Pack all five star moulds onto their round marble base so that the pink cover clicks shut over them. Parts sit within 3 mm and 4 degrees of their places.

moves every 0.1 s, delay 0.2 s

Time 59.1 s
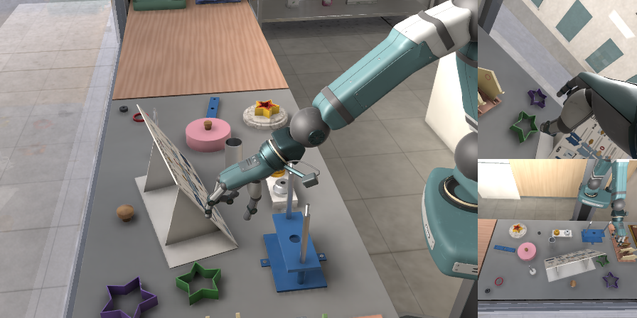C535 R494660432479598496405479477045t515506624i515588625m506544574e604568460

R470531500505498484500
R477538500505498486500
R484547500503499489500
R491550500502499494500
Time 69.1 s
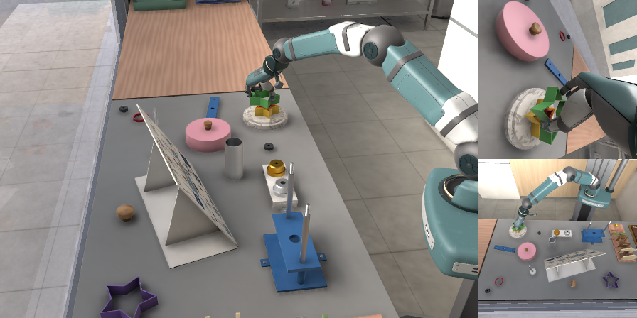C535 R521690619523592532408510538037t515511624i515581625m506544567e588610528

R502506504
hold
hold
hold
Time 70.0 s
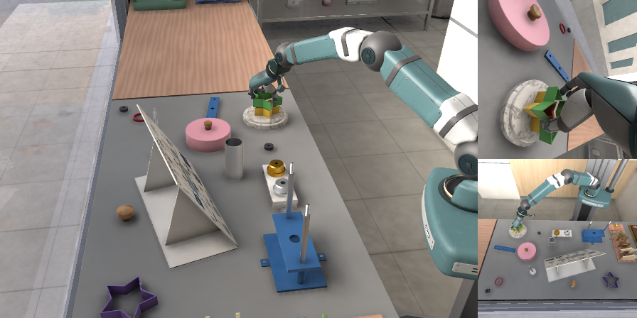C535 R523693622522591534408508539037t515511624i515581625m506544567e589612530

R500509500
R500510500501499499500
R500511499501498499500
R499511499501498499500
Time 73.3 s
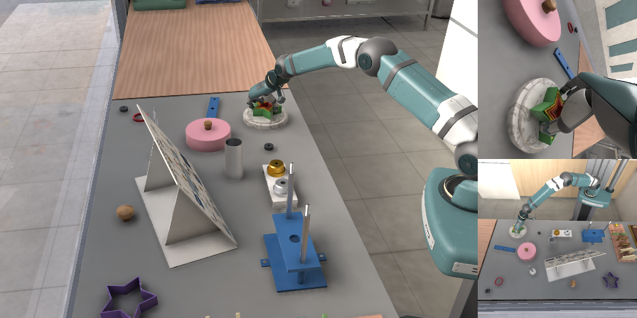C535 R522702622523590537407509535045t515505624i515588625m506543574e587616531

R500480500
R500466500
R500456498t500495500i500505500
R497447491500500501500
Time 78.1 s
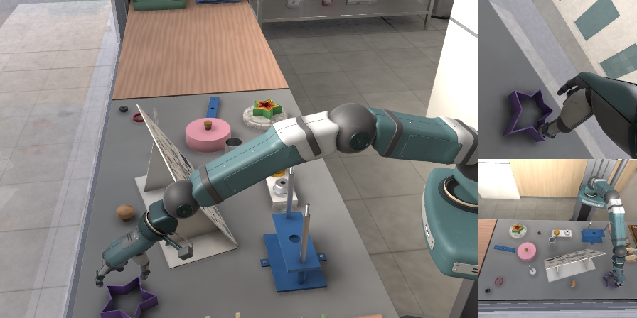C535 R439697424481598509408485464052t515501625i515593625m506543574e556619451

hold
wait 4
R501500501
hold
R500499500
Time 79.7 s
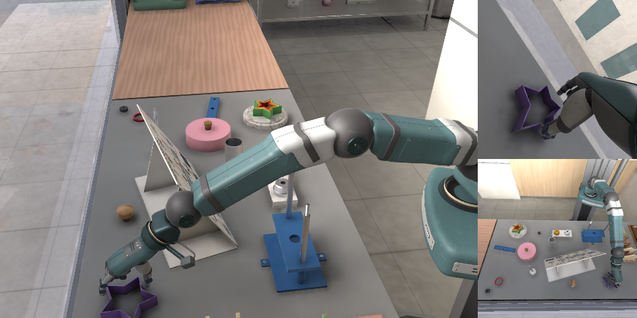C535 R440703424481598509408485463052t515501625i515593625m506543574e555622450

Rt500503500i500496500m500500499
Rt499500500i500499500m500500501
R500500500497503499500t499500500
R501500501494507498500
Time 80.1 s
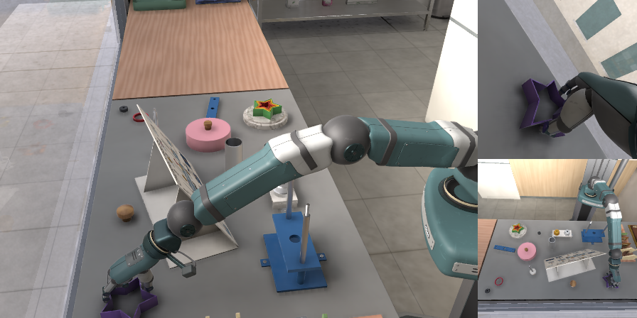C535 R440709424481598509408485464046t515505624i515588625m506543574e554625450

R501500502492508498500
R501499502493508498500
R500499501495505499500
hold
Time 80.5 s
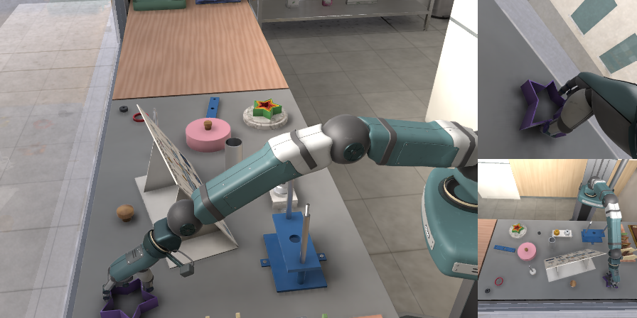C535 R440709424483599503405485472046t515505624i515588625m506543575e554625451

hold
Rt501504500i500495500
hold
Rt501500500i500499500
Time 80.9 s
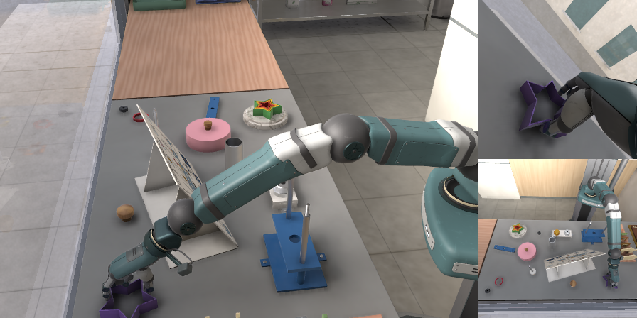C535 R440709424484599500404485477046t515505624i515588625m506543575e554625451

Rt500503500i500496500m500500498
Rt500504500m500500497
Rt499505500i500495500m500500497
Rm500500497
Rt500505500m500500497
Rm500500497
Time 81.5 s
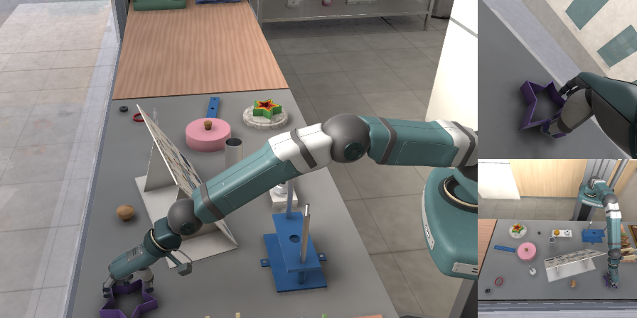C535 R440709424484599500404485477044t515506624i515586625m506544572e554625451

Rm500500497
hold
R500499500
R501491500
R501480500
R501466500
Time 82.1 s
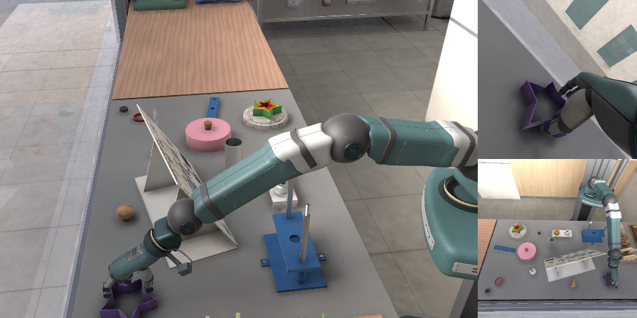C535 R440708424484599500404485477043t515506624i515586625m506544567e554625451

R501454501
R501443501
R502436501
R502433500
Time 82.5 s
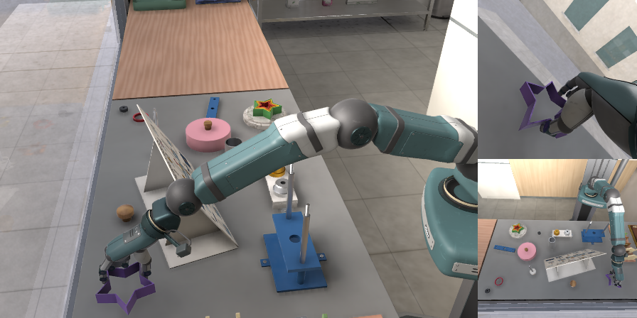C535 R440689425484599500404485477043t515506624i515586625m506544567e558614452

R501433500
R501433500
R502434502
R504435508500501500500
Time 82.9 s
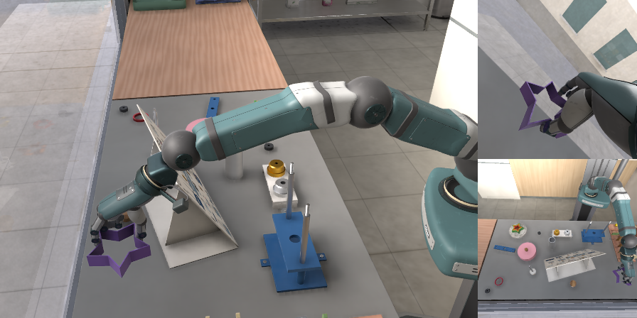C535 R441661425484599500404485477043t515506624i515586625m506544567e562604453

R508440517500502501500
R515457534499505503500
R522477550498508504500
R525494560498509505500
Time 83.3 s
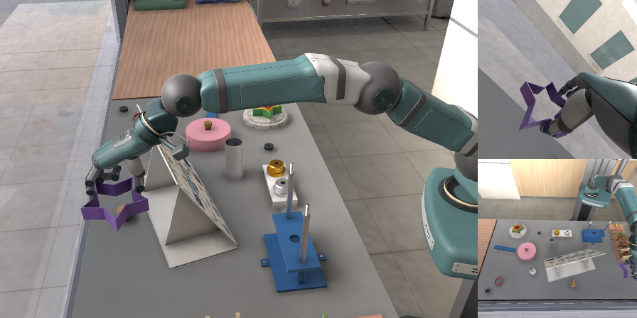C535 R444637432482598500404483480043t515506624i515586625m506544567e568595456

R525504563499510505500
R525509563499510505500
R526509563500510505500
R526510563500510504500
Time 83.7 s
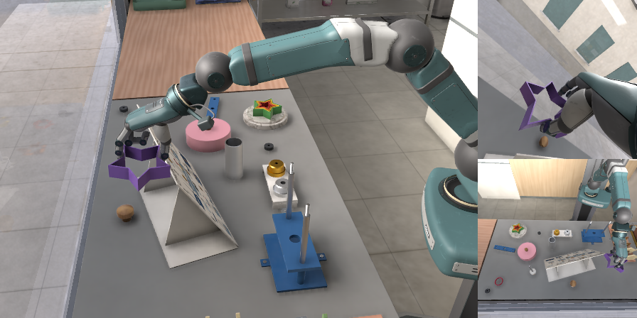C535 R454637458474597501403475495043t515506624i515586625m506544567e583580466

R526511563500511503500
R526512563500511503500
R526512563500511503500
R526512562500512502500
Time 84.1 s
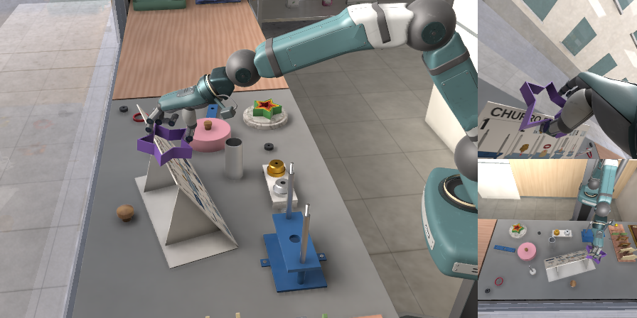C535 R465641484469595505406469510043t515506624i515586625m506544567e592574472

R527513562500512502500
R527514562500512501500
R527515562500512501500
R527516562500512500500
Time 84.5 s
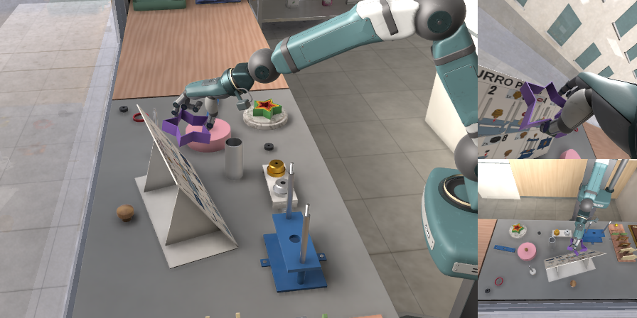C535 R474646506467594509409466524043t515506624i515586625m506544567e596572477

R528516561500512500500
R528516561500512500500
R528516561500512499500
R528517561499512499500
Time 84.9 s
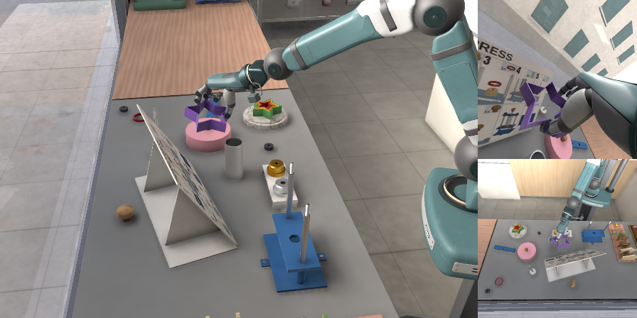C535 R486653535468594514416465542043t515506624i515586625m506544567e598572485

R528518561499512499500t499504500i501495500
R528517560499512499500
R529517560499511498500
R529518560498511498500
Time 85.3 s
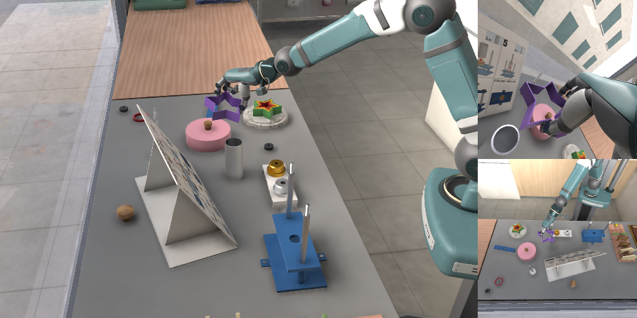C535 R497661560472595518424467556043t514506624i516586625m506544567e597575494

R528518560498511498500
R528519560497511497500
R529519560496511497500
R529519560496511497500
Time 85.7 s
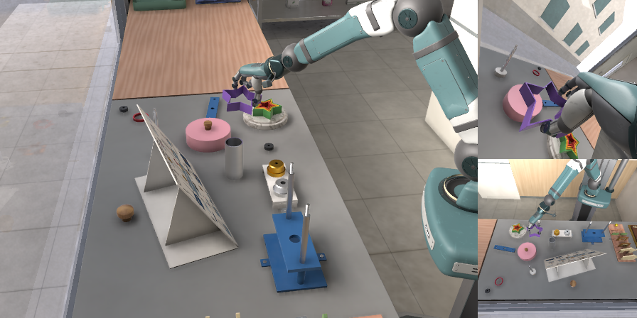C535 R508669585479596518433473569043t514506624i516585625m506544567e596582505

R529519560496510497500
R529520559496510497500
R528521557496509498500t501504500
R524523549497508498500
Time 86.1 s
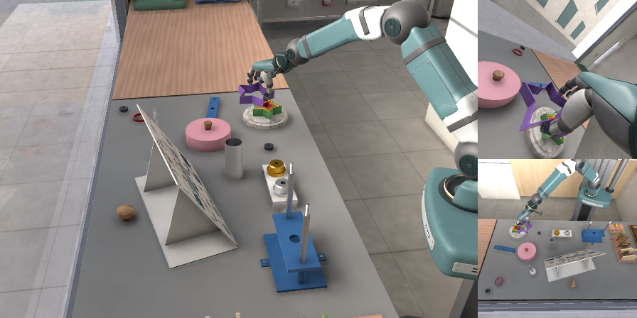C535 R519677610486598514443481580043t514506624i516585625m506544567e595593519

R519525539497506498500
R513524525499504499500
R507521513500502500500
R503514505
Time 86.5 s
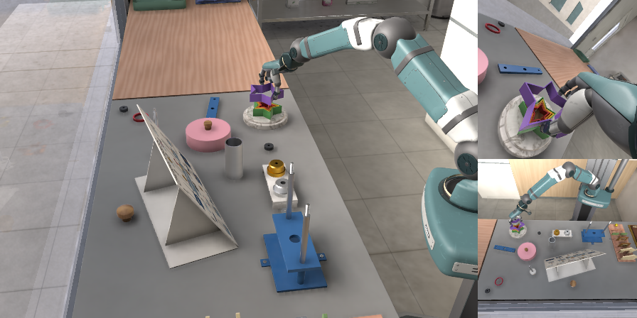C535 R527686626489599510450486585044t514506624i516585625m506544567e595603528

R501508501
hold
hold
hold
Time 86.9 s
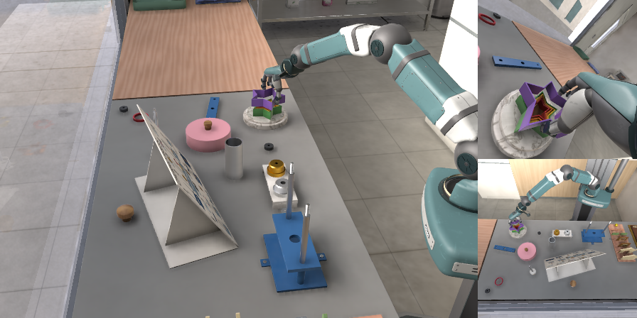C535 R528692628489599510451486586044t514506624i516585625m506544567e594608531

hold
hold
R499500500t501505500i499496500
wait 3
R499503500
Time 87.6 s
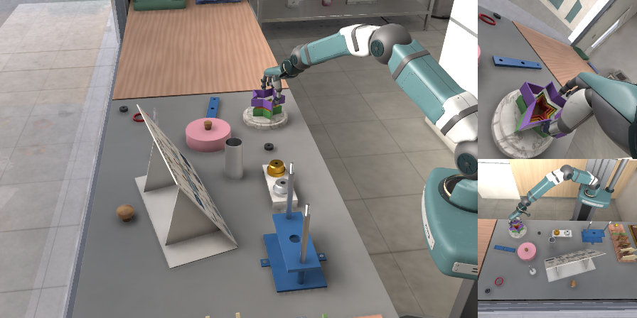C535 R528692628489599510451486586043t515506624i515586625m506544567e594608531

R499506500
R499508500
R500507500
R500507500
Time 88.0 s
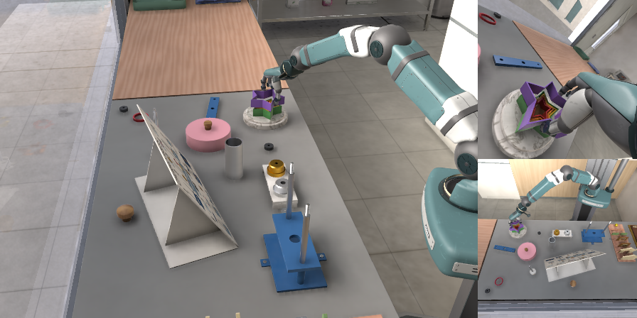C535 R527693628489599510451486586043t515506624i515586625m506544567e594610532

R500508500
R499510500
R499511500501499500500
R500510500501499499500
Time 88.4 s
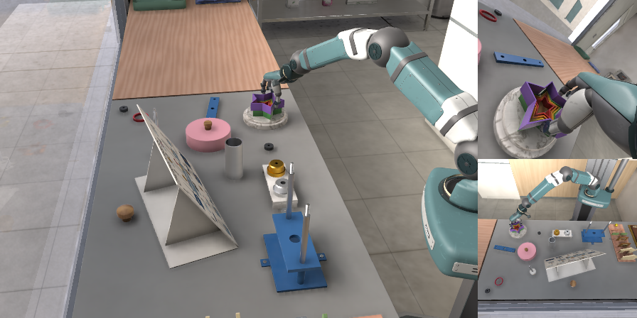C535 R527697628489599510451486586043t515506624i515586625m506544567e593612533

R500508500
R500506500
R500505499
hold
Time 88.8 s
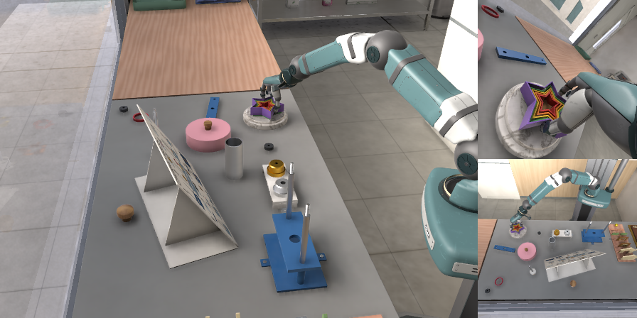C535 R527701628490599511450485585043t515506624i515586625m506544567e593613533

hold
Rt499504500i501496500
hold
Rt500503500i501497500
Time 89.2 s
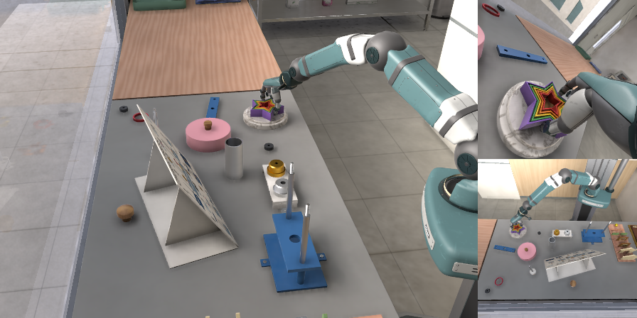C535 R527702628490599511450485585043t515506624i515586625m506544567e593614533

Rt500501500i500499500
Rt500499500i499501500
Rt500497500i499503500
Rt501495500i500505500
